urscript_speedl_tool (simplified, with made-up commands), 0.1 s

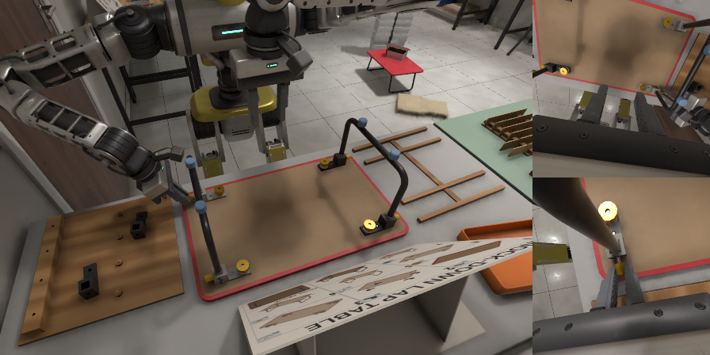R -215 552 467, 40 91 13, 32 0 -95, 12. L -2 307 452, 0 100 0, -95 0 -32, 40. Base. Camera 591, -1 72 69, 100 2 0

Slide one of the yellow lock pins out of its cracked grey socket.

right: speedl(in_tool([-0.063, -0.005, -0.040, 0.00, 0.00, 0.00]), a=5)
right: rq_move(255)
left: speedl(in_tool([0.000, 0.000, 0.000, 0.00, 0.00, 0.00]), a=5)
left: rq_move(162)
set_base([0.000, 0.000, 0.00])
